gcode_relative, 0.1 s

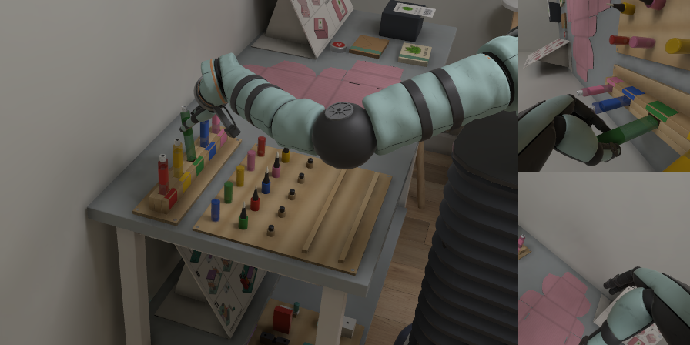R 419 -157 423, 0 0 -100, 100 0 0, 81, tips 13 -10 103, 18 89 104, 3 90 105. L 638 275 104, 63 20 -75, -14 98 14, 6, tips 12 -26 105, 13 -54 105, 5 -36 58. Base. Camera -19 1213 765, 39 -73 -56, -87 -50 5

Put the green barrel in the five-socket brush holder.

T2 G91 G1 X1.9 Y-0.1 Z-1.2 A0.0 B0.0 C0.0 S0.0
T2 M100 (thumb) 0.7 -0.4 -1.0
T2 M100 (middle) 0.1 -0.1 -1.5
